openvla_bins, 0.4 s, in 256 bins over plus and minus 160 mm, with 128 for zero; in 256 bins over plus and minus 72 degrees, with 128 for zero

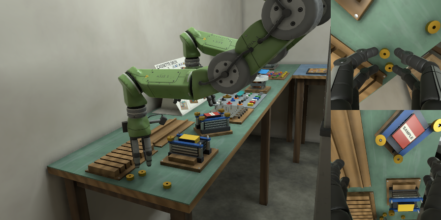R 120 -35 1205, 8 96 28, 86 8 -50, 126, tips 18 -80 143, 18 80 143, -18 80 143, -18 -80 143. L -74 160 926, 7 96 28, 21 26 -94, 26, tips 18 21 146, 18 -21 146, -18 -21 147, -18 20 146. Base. Camera 464, -7 -96 -28

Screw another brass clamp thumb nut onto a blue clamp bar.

128 128 128 128 128 128 255 128 128 128 128 128 128 128 128 128 128 128 128 126 131 127 127 115 124 54 128 128 128 128 128 128 128 128 128 128 128 128 128 128 128
